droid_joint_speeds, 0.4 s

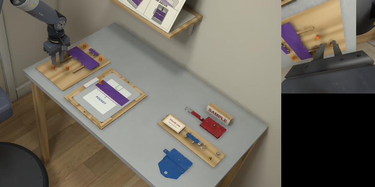R joints 1 36 102 0 42 -91, 455 -7 63, 0 0 -100, -100 -1 0, 30. Torso joints 495. Base. Camera -298 -1020 1212, 56 40 -73, 67 -73 13

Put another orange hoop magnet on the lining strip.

[-0.13, 0.04, 0.08, 0.00, -0.13, 0.13, 0.72, 0.000, 0.000, 0.000, 0.000]
